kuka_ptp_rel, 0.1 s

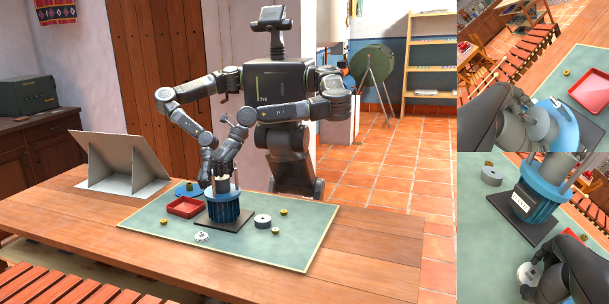R joints 79 42 -115 111 28 -45 85, 434 -107 867, -3 10 -99, 95 31 0, 22, tips 15 21 124, 15 72 125, 6 45 62, -10 42 56, -22 42 51. L joints 84 23 -90 84 62 -56 49, 564 2 1015, -5 -10 -99, -93 38 1, 40, tips 15 -9 125, 15 -84 126, 6 -44 74, -10 -40 66, -21 -39 60. Torso joints 377. Base. Camera 1572 613 1519, -82 -47 -33, -47 88 -7

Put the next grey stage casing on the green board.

R: GRIP(6.9)
R: SET_index({index_x -0.3, index_y 0.9, index_z 1.2})
R: SET_ring({ring_x 0.4, ring_y 1.1, ring_z -0.7})
L: PTP_REL {A1 -0.04, A2 0.12, A3 -0.02, A4 0.19, A5 -0.27, A6 0.07, A7 0.14}
L: GRIP(20.5)
L: SET_thumb({thumb_x 0.0, thumb_y 1.1, thumb_z 0.0})
